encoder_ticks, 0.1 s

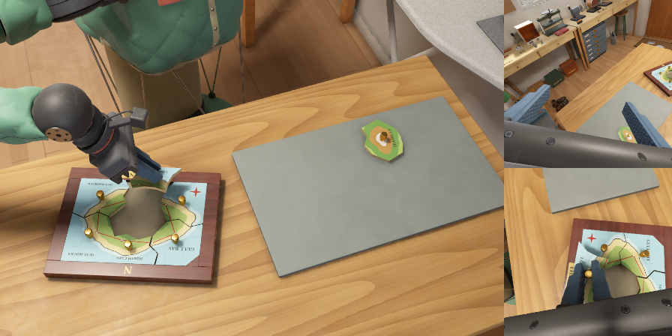R joints 123 85 -111 140 -76 64 -17, 520 -298 88, 26 46 -85, 94 -34 10, 12. L joints 91 57 -44 110 -81 71 -18, 717 245 461, 58 -67 -46, -81 -42 -40, 110. Torso joints 482. Camera 1066 -466 913, -46 32 -83, 57 82 0
3445,3016,786,3642,1183,2772,1850,12,3083,2698,1544,3301,1127,2856,1846,110,482

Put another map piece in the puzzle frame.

3425,3047,782,3635,1199,2774,1753,0,3083,2698,1544,3301,1127,2856,1845,110,482
